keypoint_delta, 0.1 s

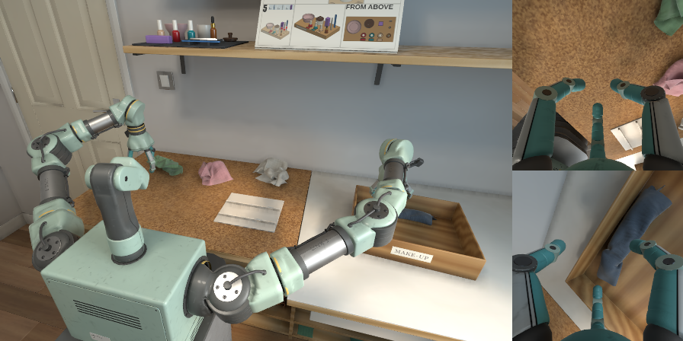R 494 543 879, 31 82 48, -24 56 -79, 104, tips 0 -60 146, 52 30 147, -52 30 147. L -424 516 983, 3 100 8, 22 -9 97, 44, tips 0 30 146, 26 -15 147, -26 -15 147. Base. Camera 666, 0 47 88, 100 -1 0

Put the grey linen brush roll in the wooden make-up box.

R527515480486472522481500534t500500500i500500500m499500500 L500500500501500504499500495t500500501i500500500m500500500 B500500500
